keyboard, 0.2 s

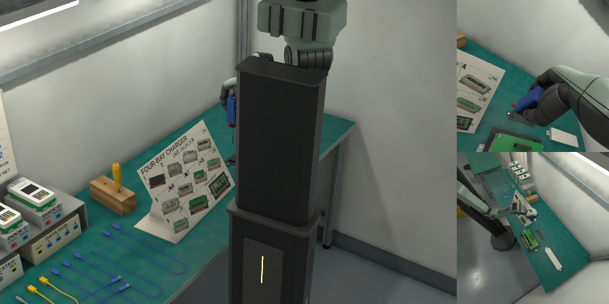R 24 1128 2132, -1 100 0, -71 -1 70, 35, tips 20 28 149, 31 82 150, 9 83 149, -14 52 67. Base. Camera 1428, 0 53 85, 100 0 0

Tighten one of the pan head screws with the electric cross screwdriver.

> d34 f19 s16 x15
